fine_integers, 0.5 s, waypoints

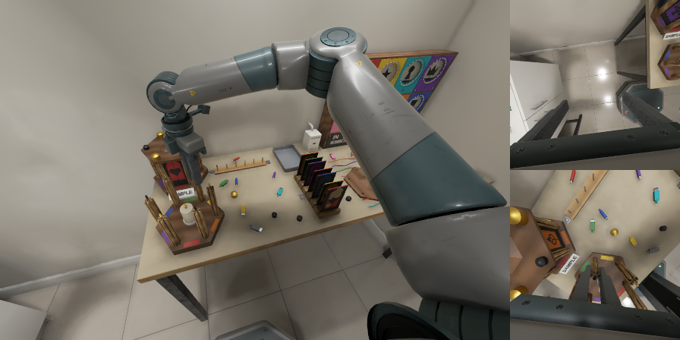R 568 47 131, 0 0 -100, -87 -50 0, 19. L 457 536 296, 0 0 -100, 0 -100 0, 128. Base. Head -16 42. Camera 135 -21 527, 71 -21 -67, -27 -96 0
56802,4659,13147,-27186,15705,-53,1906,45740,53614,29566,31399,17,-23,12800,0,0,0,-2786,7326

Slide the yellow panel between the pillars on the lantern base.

56779,4680,13058,-27197,15712,-46,3206,45777,53620,29542,31408,17,-14,12800,-4,4,5,-2782,7326
